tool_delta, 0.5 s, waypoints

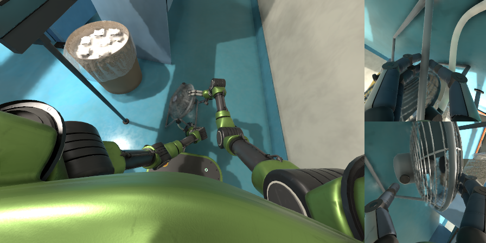R 101 782 548, -72 66 20, -67 -74 5, 116, tips 0 -63 145, 12 69 145, -12 71 144. L 49 952 392, -10 66 74, -77 42 -48, 7, tips 0 12 144, 12 -15 146, -12 -8 146. Camera 1079, 0 91 41, 100 0 0

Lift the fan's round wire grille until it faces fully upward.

R504448507477499503479t500500500i500475504m500469505 L500500499500500500493t500487494i500512495m500511495
